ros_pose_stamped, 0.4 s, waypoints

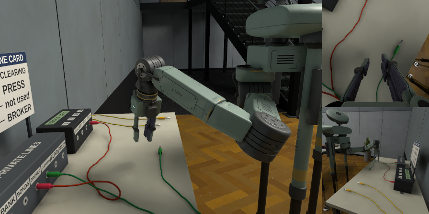R 631 90 107, 15 -27 -95, -88 -47 -1, 32. Base. Camera 567 922 417, 0 -97 -25, -100 1 -2
pose: {position: {x: 0.6312, y: 0.0904, z: 0.1067}, orientation: {x: 0.846, y: -0.509, z: 0.136, w: 0.077}}
gripper: {position: 0.0318}
base: {forward: 0.0000, left: 0.0000, turn_left: 0.000}

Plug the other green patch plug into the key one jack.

pose: {position: {x: 0.5717, y: 0.0434, z: 0.0617}, orientation: {x: 0.746, y: -0.647, z: 0.117, w: 0.103}}
